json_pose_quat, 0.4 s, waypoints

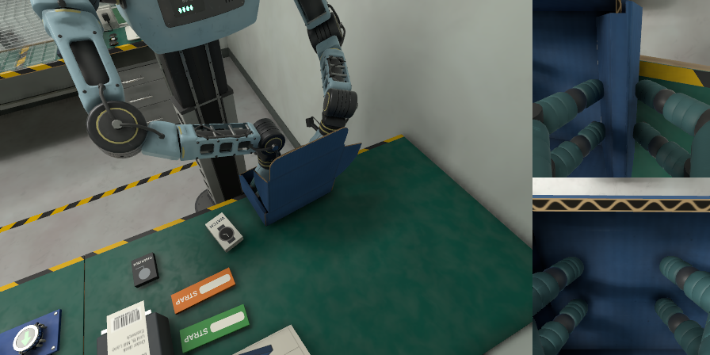R 354 -5 18, 4 0 -100, 6 100 0, 54, tips 19 -35 131, 19 36 131, -19 35 131, -19 -35 131. L 373 148 47, -2 -19 -98, 7 98 -19, 20, tips 19 17 129, 19 -19 130, -19 -19 130, -19 16 129. Base. Camera 724 -239 659, -53 31 -79, 56 83 -5
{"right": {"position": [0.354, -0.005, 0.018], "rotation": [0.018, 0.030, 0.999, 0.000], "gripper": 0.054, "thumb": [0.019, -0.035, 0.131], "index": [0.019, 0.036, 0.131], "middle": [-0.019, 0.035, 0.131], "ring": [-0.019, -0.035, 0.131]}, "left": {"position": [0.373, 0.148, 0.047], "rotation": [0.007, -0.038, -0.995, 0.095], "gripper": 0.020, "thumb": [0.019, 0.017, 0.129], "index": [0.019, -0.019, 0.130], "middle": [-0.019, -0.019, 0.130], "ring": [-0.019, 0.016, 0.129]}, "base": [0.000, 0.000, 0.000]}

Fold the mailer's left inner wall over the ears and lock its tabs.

{"right": {"position": [0.352, -0.004, 0.006], "rotation": [0.025, 0.034, 0.999, -0.001], "gripper": 0.062, "thumb": [0.019, -0.031, 0.131], "index": [0.019, 0.046, 0.132], "middle": [-0.019, 0.036, 0.131], "ring": [-0.019, -0.036, 0.130]}, "left": {"position": [0.374, 0.150, 0.043], "rotation": [0.006, -0.038, -0.994, 0.105], "gripper": 0.002, "thumb": [0.019, 0.013, 0.129], "index": [0.019, -0.011, 0.128], "middle": [-0.019, -0.012, 0.129], "ring": [-0.019, 0.009, 0.127]}, "base": [0.000, 0.000, -0.001]}
